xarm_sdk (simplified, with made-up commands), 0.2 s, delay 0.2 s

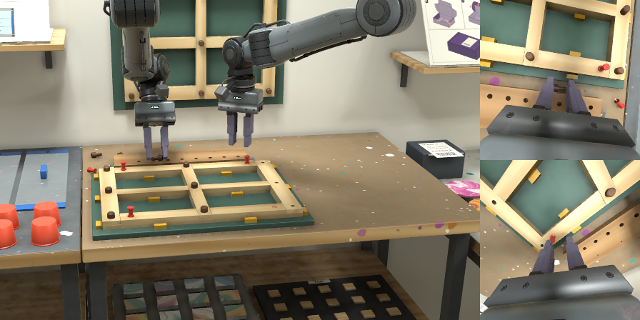R 259 -11 87, 0 0 -100, 50 87 0, 26. L 304 181 47, -49 1 -87, 3 100 0, 27. Base. Camera -1323 326 608, 92 -20 -33, -20 -98 2
right.set_servo_cartesian([259.3, -10.9, 86.9, -180.0, -0.2, 150.0])
right.set_gripper_position(239)
left.set_servo_cartesian([304.3, 180.7, 47.4, -179.8, -29.5, 177.9])
left.set_gripper_position(242)
base.move(0.0, 0.0, 0.0)

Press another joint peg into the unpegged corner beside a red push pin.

right.set_servo_cartesian([260.0, -11.0, 87.0, -180.0, -0.2, 150.0])
left.set_servo_cartesian([348.2, 177.3, 53.3, -180.0, -29.3, 156.8])
left.set_gripper_position(224)
